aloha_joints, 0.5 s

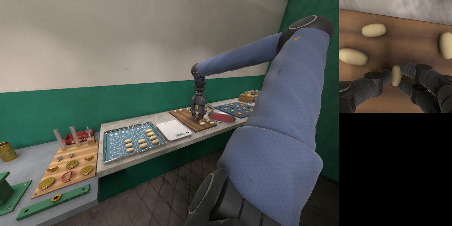R joints 20 130 -38 102 -69 33 -67, 375 -867 37, 1 0 -100, -91 41 0, 10, tips 0 -17 178, 15 16 179, -15 15 179. Torso joints 373. Base. Head -56 22. Camera 103 -85 406, 52 -77 -38, -83 -56 0
[0.347, 2.266, -0.663, 1.776, -1.200, 0.581, -1.176, 0.07, 0.000, -0.017, 0.178, 0.015, 0.016, 0.179, -0.015, 0.015, 0.179, 0.373, 0.000, 0.000, 0.000, -0.980, 0.388]

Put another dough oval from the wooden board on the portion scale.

[0.343, 2.277, -0.651, 1.773, -1.209, 0.595, -1.179, 0.00, 0.000, -0.012, 0.175, 0.015, 0.014, 0.177, -0.015, 0.013, 0.178, 0.374, 0.000, 0.000, 0.000, -0.979, 0.388]
